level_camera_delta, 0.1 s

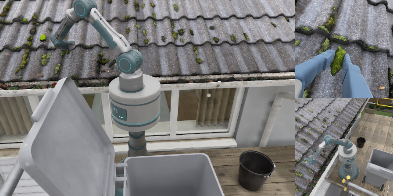R -628 620 1772, 1 55 84, 100 -3 1, 27. Camera 1775, 0 52 85, 100 1 0

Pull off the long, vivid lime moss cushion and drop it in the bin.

R500498484499498499490
